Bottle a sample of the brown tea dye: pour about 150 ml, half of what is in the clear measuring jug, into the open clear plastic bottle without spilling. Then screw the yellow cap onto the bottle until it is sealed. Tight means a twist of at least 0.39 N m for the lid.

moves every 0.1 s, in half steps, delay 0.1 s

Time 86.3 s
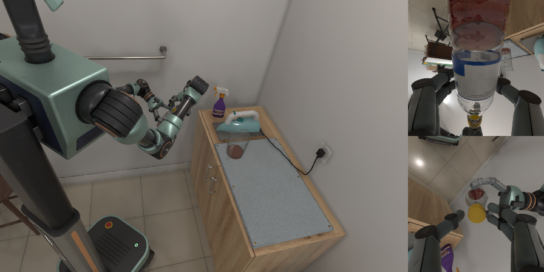C545 R489697494461586532421451537037t500472645i512527646m488527646e474675410 L479721501573544448559496580049t500533645i512467646m488468646e391667472

R498498496500500500500t500505500i500495500m500496500
Rt500505500m500496500
Rt500505500i500495500m500496500
R498498499t500505500i500496500m500496500
Rt500501500i500495500m500496500
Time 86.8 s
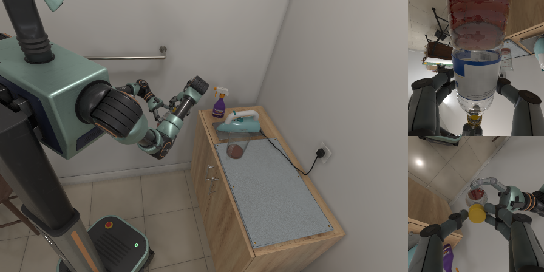C545 R489697493461586532421451537026t500479646i512521647m488522646e474675410 L479721501573544448559496580049t500533645i512467646m488468646e391667472

Rt500506498i500496499m500497499
Rt500517493i500488496m500488496
Rt500528486i500480491m500481492
Rt500530484i500477490m500478491
Rt500529485i500477490m500477491
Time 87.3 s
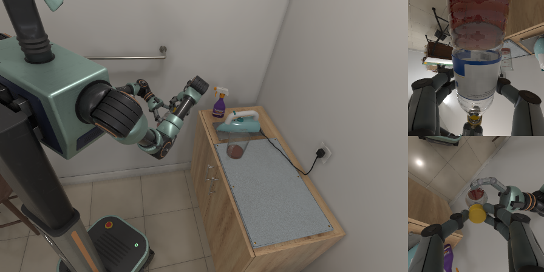C545 R489697494461586532421451537021t500481645i512519646m488520646e474675410 L479721501573544448559496580049t500533645i512467646m488468646e391667472

hold
hold
R499498497496508502500
R499498497492518505500
R499498497490522508500
